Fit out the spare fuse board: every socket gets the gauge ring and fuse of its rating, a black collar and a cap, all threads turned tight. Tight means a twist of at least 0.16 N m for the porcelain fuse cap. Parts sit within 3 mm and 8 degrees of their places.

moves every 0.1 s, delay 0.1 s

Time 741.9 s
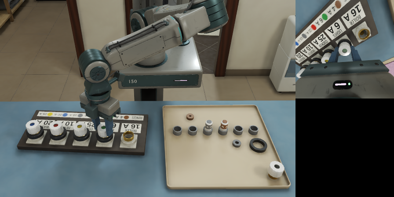C540 R466664404500600500580500440037e542587444

R501500501500513500500
R501500500500504500492
hold
hold
hold
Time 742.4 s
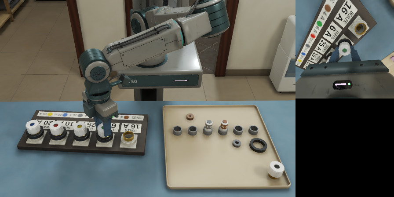C540 R466663404499600500565500424035e544590444

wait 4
R501500500500500499513
hold
hold
hold
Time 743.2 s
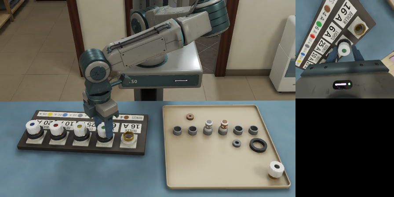C540 R466663404500600500566500424048e544590444

R500496501
R500487501
R505479501500498500491
R515476500500494500500
R530479499500489500500
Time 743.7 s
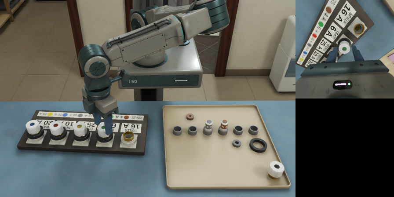C540 R467659404500600500566500425048e544587445

R544486499500484500500e529491525
R553493500500481500500e534495529
R556497499501480500500
R556499499501480500500
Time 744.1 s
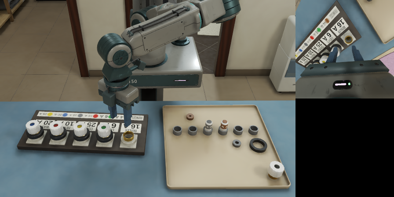C540 R483653404500600499580500440038e554583455

R556500499500480500500
R557500499500480500500e526498531
R557500499500480499500e523500529
R556500498500480499500e521501528
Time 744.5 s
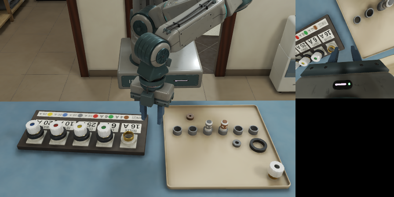C540 R506652404499600499594500465039e566581468

R556500499500480500500
R557500499500480500500
R557500499500481500500
R556500498500480499500e512502521
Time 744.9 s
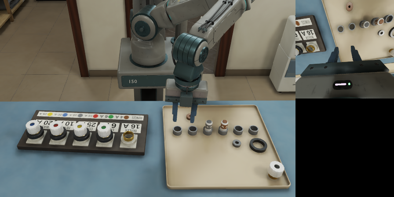C540 R529652404500600500600500492039e573581479

R556500499500480500500
R556502499500480500500
R556505499500480500500
R549512498500482499500e509510508
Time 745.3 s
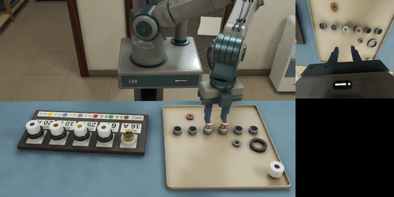C540 R552653404499600500598501520039e578582487

R540520499500486499500
R525523499500491500500
R512520500
R502513500
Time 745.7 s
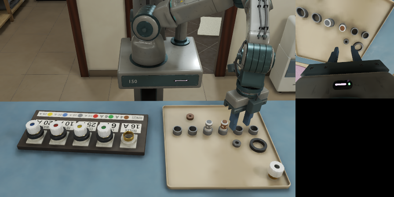C540 R568660403500600500592500540039e581587490

hold
R499501500
hold
hold
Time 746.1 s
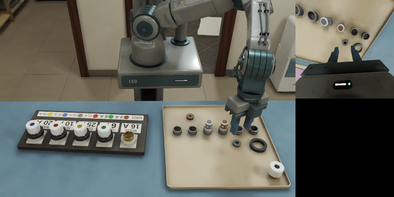C540 R569663403500600500591500541039e582588489

R501509500
R502518500
R501528500
R500531499e505516495
R499527500e505516495
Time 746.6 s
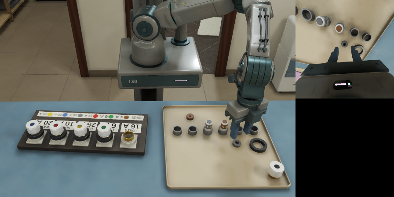C540 R570669403500600500591500541039e583591489

R500518499
R500508500500500499500
hold
hold
